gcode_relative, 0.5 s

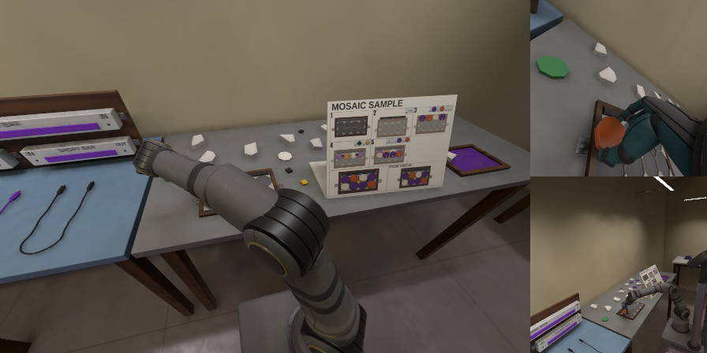R 468 255 909, 0 1 -100, 85 -52 0, 34, tips 13 7 105, 13 69 105, 5 38 53. Base. Head -12 44. Camera 20 142 1344, 70 -15 -69, -21 -98 0

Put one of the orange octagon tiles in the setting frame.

G91 G1 X14.1 Y-59.8 Z-13.8 A-0.4 B-0.3 C-8.8 S18.6
